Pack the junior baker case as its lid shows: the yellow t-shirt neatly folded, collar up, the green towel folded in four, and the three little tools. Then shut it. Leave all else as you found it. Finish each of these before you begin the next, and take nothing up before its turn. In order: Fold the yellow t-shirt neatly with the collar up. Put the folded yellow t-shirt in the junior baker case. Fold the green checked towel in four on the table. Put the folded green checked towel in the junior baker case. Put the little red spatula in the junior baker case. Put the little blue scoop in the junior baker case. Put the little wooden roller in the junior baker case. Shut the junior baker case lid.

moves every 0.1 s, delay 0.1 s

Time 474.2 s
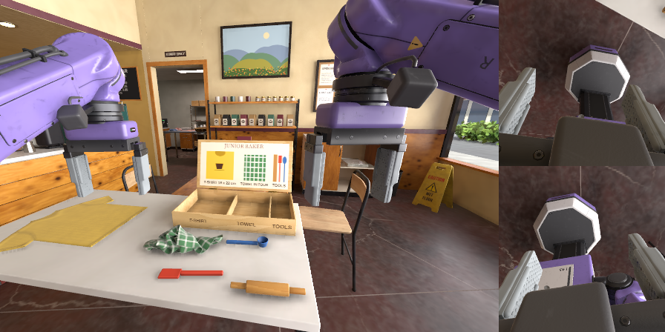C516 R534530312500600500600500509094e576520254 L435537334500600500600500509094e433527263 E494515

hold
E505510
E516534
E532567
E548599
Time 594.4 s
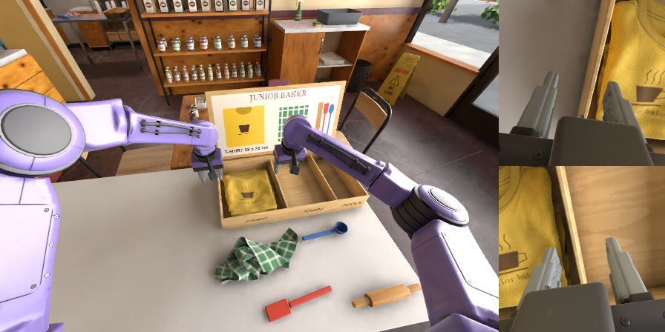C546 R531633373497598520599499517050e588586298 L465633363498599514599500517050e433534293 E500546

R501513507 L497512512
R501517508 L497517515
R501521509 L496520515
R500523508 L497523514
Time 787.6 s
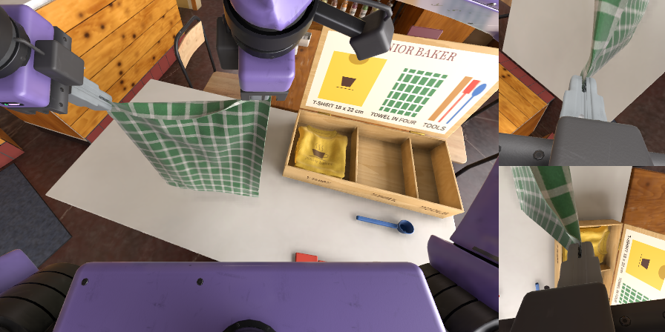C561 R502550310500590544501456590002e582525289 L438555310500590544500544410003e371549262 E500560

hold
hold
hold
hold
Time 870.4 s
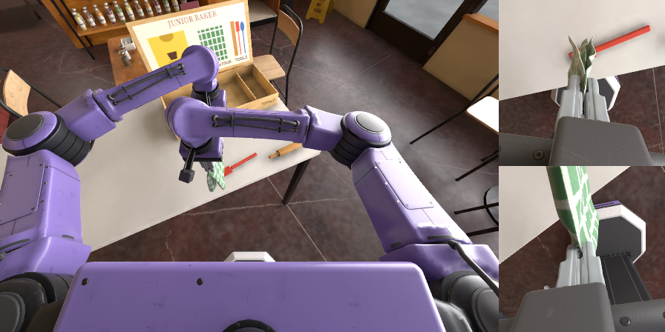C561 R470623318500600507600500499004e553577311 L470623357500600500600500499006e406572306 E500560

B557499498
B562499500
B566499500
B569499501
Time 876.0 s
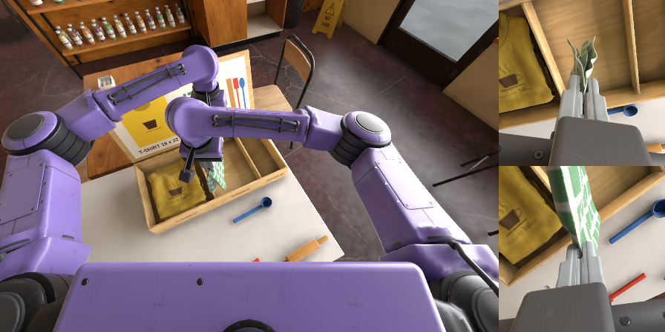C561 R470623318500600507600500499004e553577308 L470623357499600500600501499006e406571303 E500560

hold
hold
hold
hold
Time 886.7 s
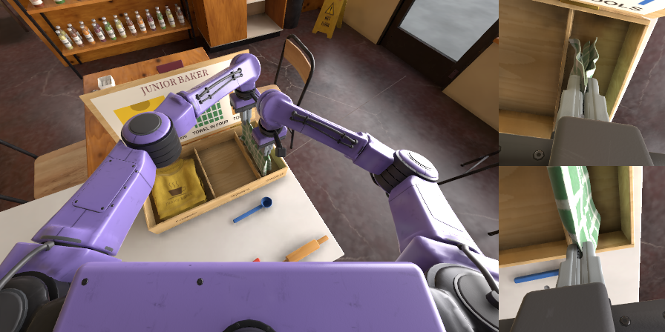C561 R513640343497600506590500544004e586597298 L495640378500600500590500544006e450577308 E500560

hold
hold
hold
hold
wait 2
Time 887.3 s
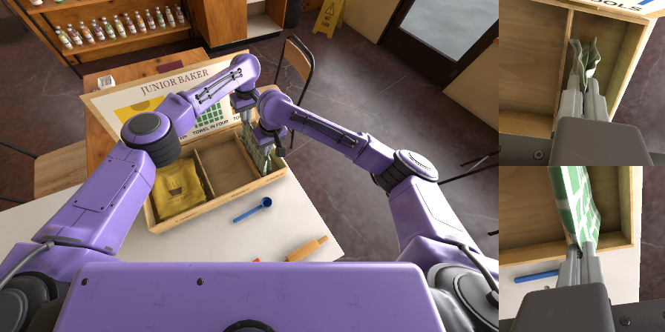C561 R513640343497600506590500544004e586597298 L495640378500600500590500544006e450577308 E500560

hold
hold
hold
hold
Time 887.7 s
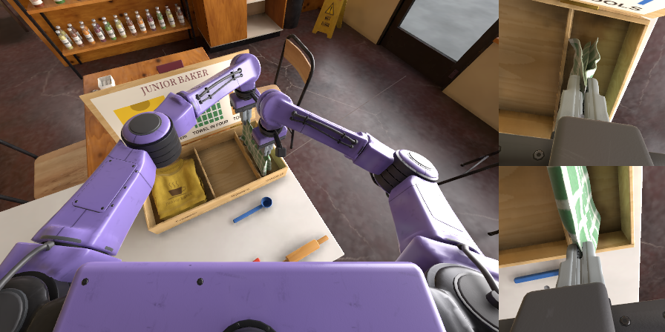C561 R513640343497600506590500544004e586597298 L495640378500600500590500544006e450577308 E500560

hold
hold
hold
hold
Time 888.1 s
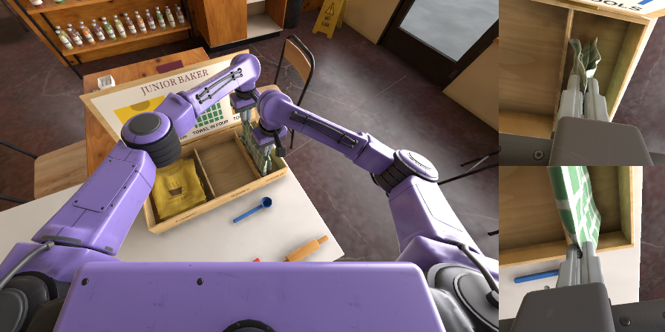C561 R513640343497600506590500544004e586597298 L495640378500600500590500544006e450577308 E500560

hold
hold
hold
L501500500500499499500
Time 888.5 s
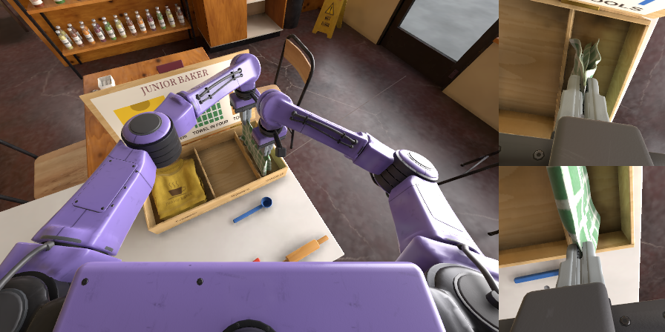C561 R513640343497600506590500544004e586597298 L495640378499600500590501544006e450577308 E500560

L500500500
hold
hold
L500500500500501500500
hold
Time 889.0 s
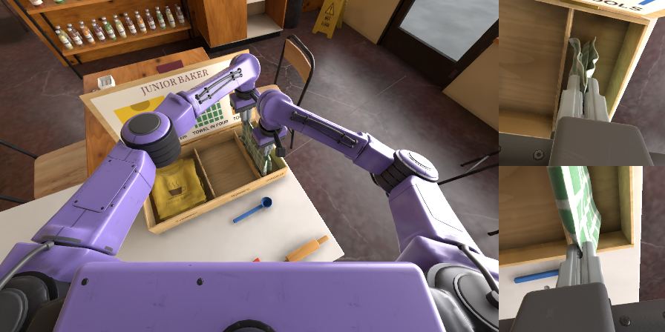C561 R513640343497600506590500544004e586597298 L495640378500600500590500545006e450577308 E500560

hold
hold
hold
hold
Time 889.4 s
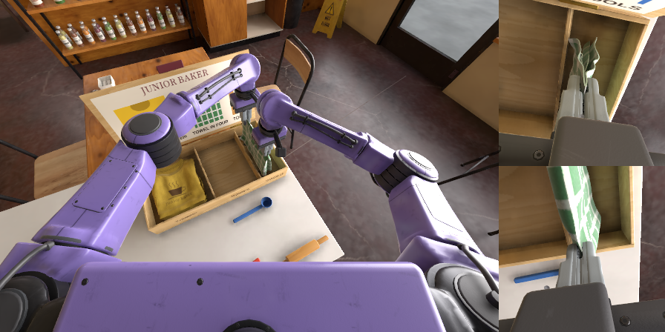C561 R513640343497600506590500544004e586597298 L495640378500600500590500544006e450577308 E500560

hold
hold
hold
hold
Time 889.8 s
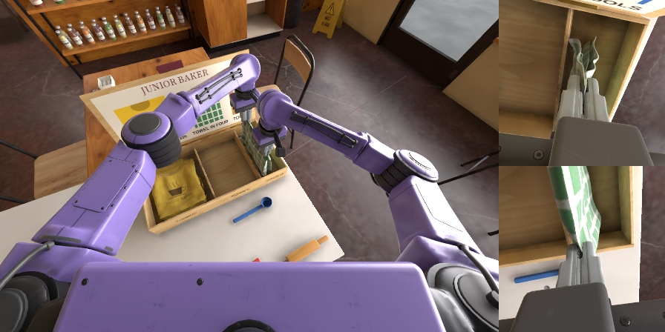C561 R513640343497600506590500544004e586597298 L495640378500600500590500544006e450577308 E500560

hold
hold
hold
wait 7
R497501498 L496501498
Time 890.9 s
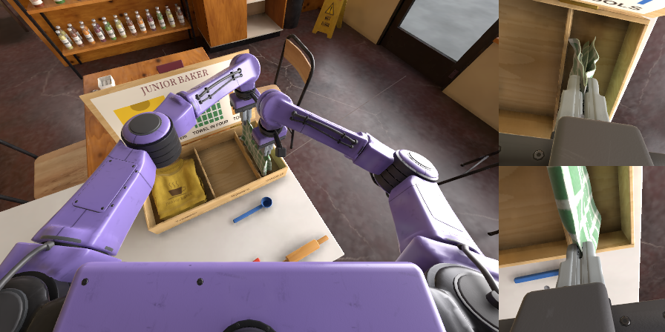C561 R513640343497600506590500544004e586597298 L495640378500600500590500544006e450577308 E500560

R493503497 L493503497
R488506495 L488505494
R484508493 L485507493e473506502
R482509492 L481509492e470507502
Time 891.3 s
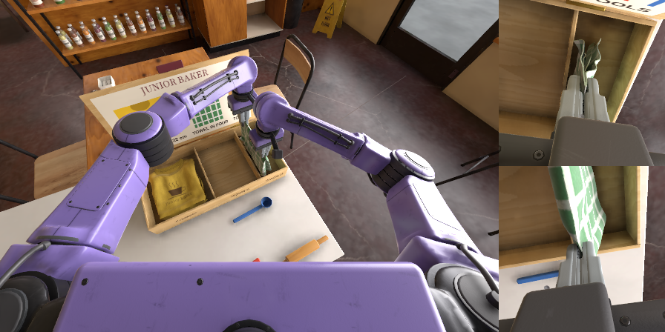C561 R509642342497600506590500544004e584597299 L492642377500600500590500544006e443577309 E500560

R481510491 L481510491e472507501
R481511490 L480512490e472507500
R481512490 L481512490
R481512491e486509500 L480512491
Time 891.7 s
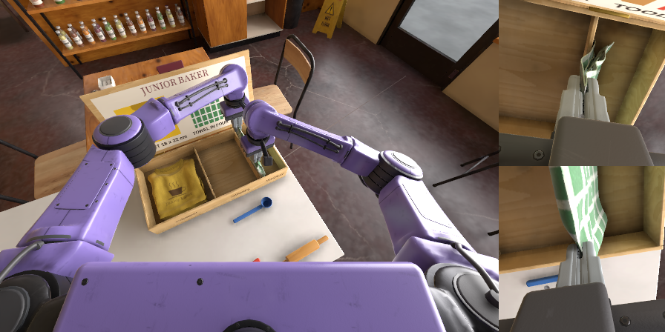C561 R502646338497600506590500544004e579600300 L485646374500600500590500544006e432580309 E500560

R480513491e485510499 L480513491
R480513491e485510499 L480514491
R481514491e486508499 L481514491
R482514491e487508498 L482514492
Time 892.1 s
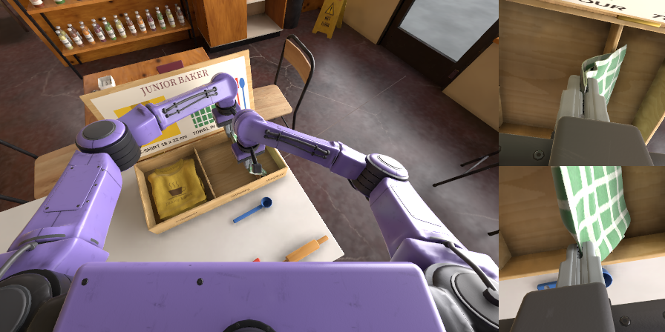C561 R495651335498600506590500544004e574603299 L478651371500600500590500544006e424582308 E500560

R484515492e488508498 L484515492
R486517493e489509497 L486518493
R488520494e490510496 L488520494
R489521495e491510495 L489521496
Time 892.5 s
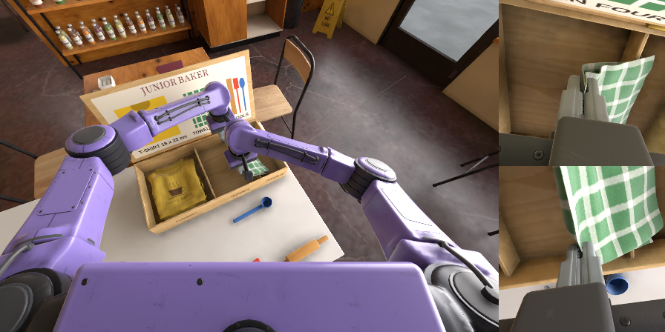C561 R490657333498600506590500544004e569606299 L473657368500600500590500544006e419585306 E500560

R490522495e491510495 L490522496
R490522495e491510495 L490522495
R490522495e491510495 L489521495
R490520495e491509495 L489520495
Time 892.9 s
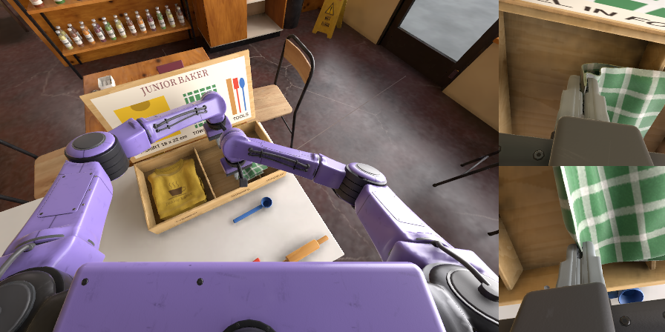C561 R486665331497600506590500544004e565609297 L469665366500600500590500544006e416588305 E500560

R490518495 L490518495
R492514496 L491515496
R493511496 L494511497
R496507498 L497506498
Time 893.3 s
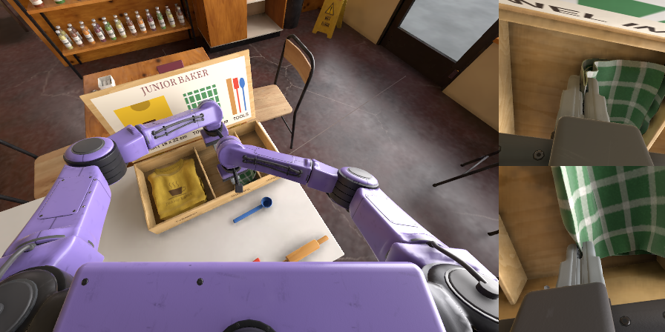C561 R483671330497600506590500544004e562611296 L466671365500600500590500544006e415590303 E500560

hold
hold
L500500500
hold
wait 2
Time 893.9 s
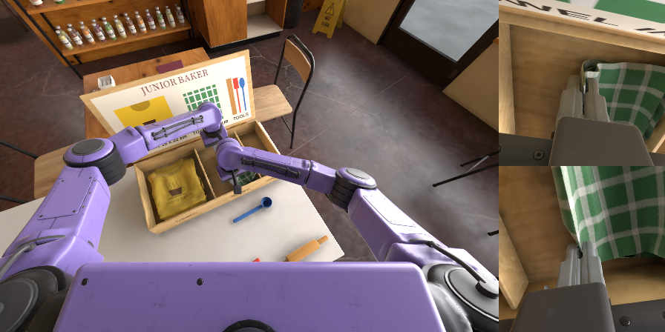C561 R482672330497600506590500544004e562611296 L465672365500600500590500544006e414591303 E500560

hold
hold
hold
hold
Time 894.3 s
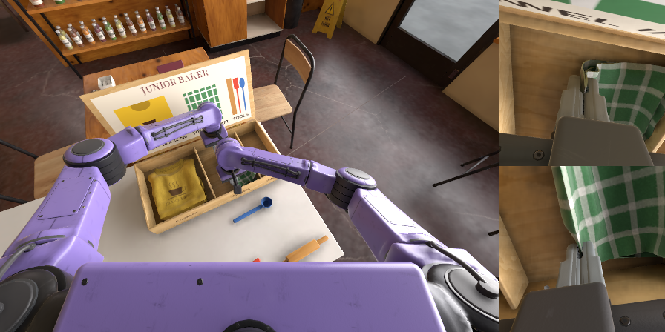C561 R482672330497600506590500544004e562611296 L465672365500600500590500544006e414591303 E500560

hold
hold
hold
hold
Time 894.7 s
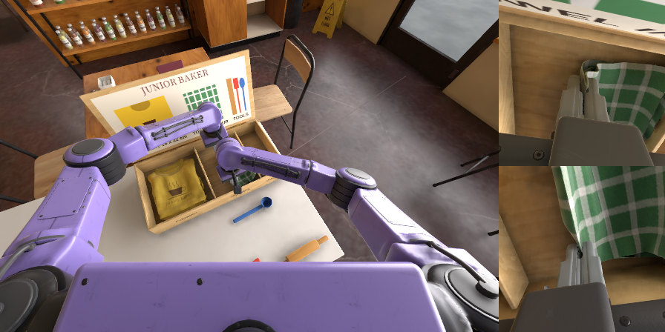C561 R482672330497600506590500544004e562611296 L465672365500600500590500544006e414591303 E500560

hold
hold
hold
hold
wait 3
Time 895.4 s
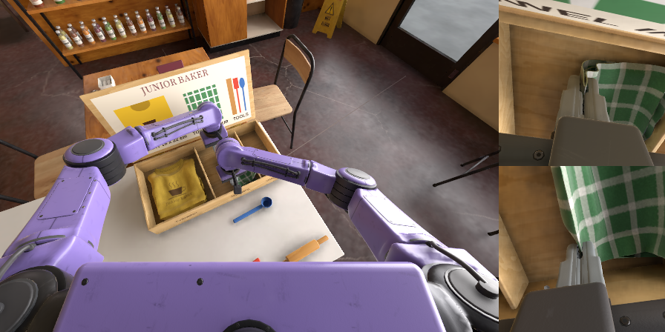C561 R482672330497600506590500544004e562611296 L465672365500600500590500544006e414591303 E500560

hold
hold
hold
hold
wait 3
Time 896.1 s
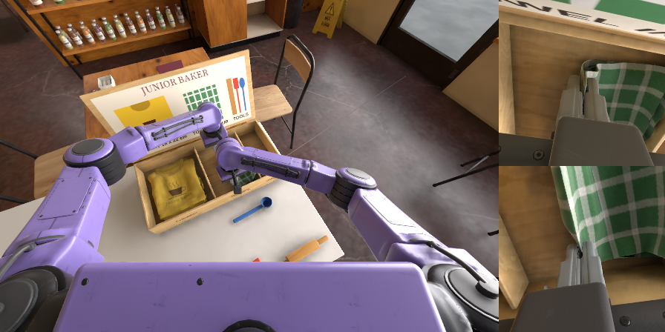C561 R482672330497600506590500544004e562611296 L465672365500600500590500544006e414591303 E500560

hold
hold
hold
hold
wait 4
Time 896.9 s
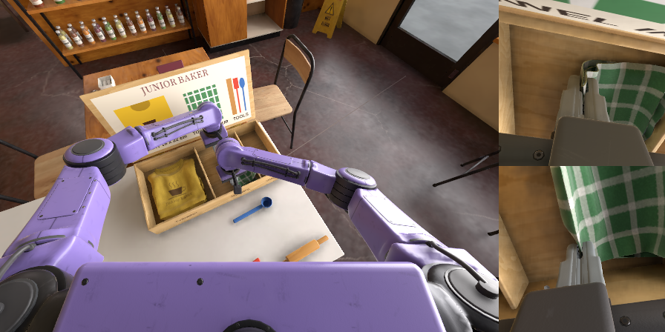C561 R482672330497600506590500544004e562611296 L465672365500600500590500544006e414591303 E500560

hold
hold
hold
hold
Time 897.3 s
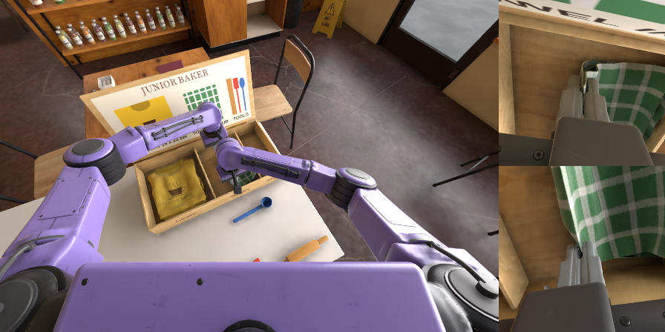C561 R482672330497600506590500544004e562611296 L465672365500600500590500544006e414591303 E500560

hold
hold
hold
hold
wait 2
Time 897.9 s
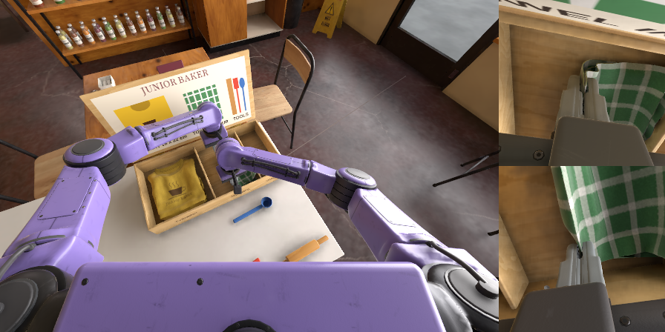C561 R482672330497600506590500544004e562611296 L465672365500600500590500544006e414591303 E500560

hold
hold
hold
hold
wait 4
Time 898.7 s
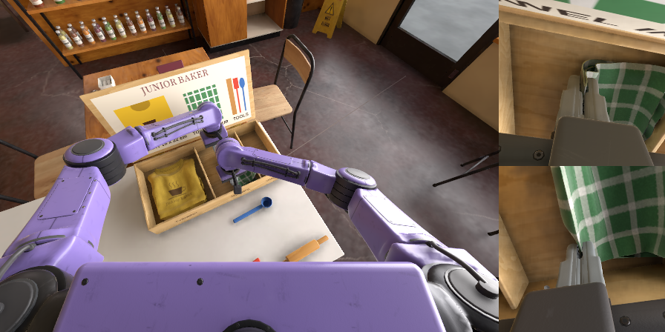C561 R482672330497600506590500544004e562611296 L465672365500600500590500544006e414591303 E500560

hold
hold
hold
hold
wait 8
